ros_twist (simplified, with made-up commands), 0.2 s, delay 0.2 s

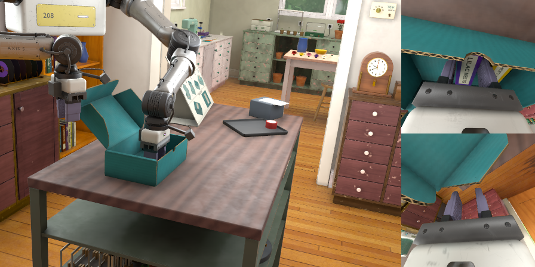R 485 -177 1032, 0 0 -100, 100 8 0, 30. L 566 52 886, 0 0 -100, 52 -85 0, 45. Base. Camera 1555 -657 1371, -71 63 -31, 64 76 8

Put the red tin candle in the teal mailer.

right_twist: {linear: {x: 0.000, y: 0.000, z: 0.000}, angular: {x: 0.00, y: 0.00, z: 0.00}}
right_gripper: {position: 0.030}
left_twist: {linear: {x: 0.000, y: 0.000, z: 0.035}, angular: {x: 0.00, y: 0.00, z: 0.00}}
left_gripper: {position: 0.053}
cmd_vel: {linear: {x: 0.000, y: 0.000}, angular: {z: 0.00}}
